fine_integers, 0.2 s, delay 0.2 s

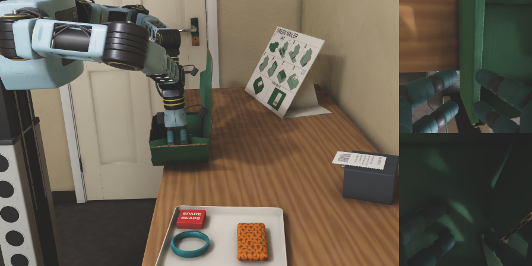R 409 -61 18, 5 -6 -100, 7 -100 7, 41, tips 18 -26 130, 19 31 131, -19 28 131, -19 -19 129. L 378 141 92, 3 -25 -97, 7 -97 25, 16, tips 18 17 128, 19 -15 128, -19 -15 127, -19 15 127. Base. Camera 530 -1318 534, -4 94 -34, 100 3 -5
40888,-6099,1779,30751,1093,682,4088,1837,-2632,13016,1857,3076,13064,-1857,2760,13096,-1857,-1892,12887,37784,14097,9187,28854,1006,269,1596,1833,1668,12818,1857,-1548,12778,-1857,-1498,12710,-1857,1521,12723,0,0,0

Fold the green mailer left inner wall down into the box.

40839,-6521,857,30523,1051,574,3901,1841,-2469,13081,1857,3040,13060,-1857,2668,13088,-1857,-2218,13044,37807,14597,7499,28785,1076,195,2891,1831,2314,13098,1857,-2250,13071,-1857,-2310,13047,-1857,2295,13063,-6,1,0
